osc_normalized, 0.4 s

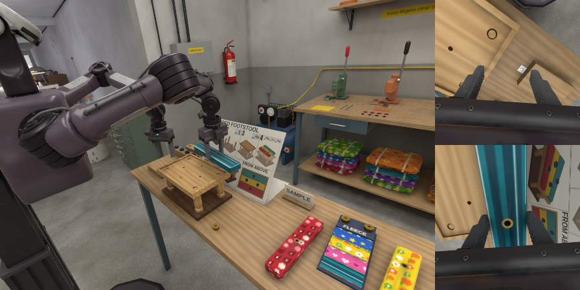R 549 -193 202, 0 5 -100, 100 -8 0, 55. L 441 41 173, 0 0 -100, -47 88 0, 69. Base. Camera 64 -807 589, 58 71 -41, 74 -67 -10

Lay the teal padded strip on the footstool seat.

[0.013, 0.099, 0.005, 0.005, 0.005, 0.119, 0.23, 0.001, 0.003, 0.000, 0.000, 0.000, 0.000, -0.25, 0.000, 0.000, 0.000]
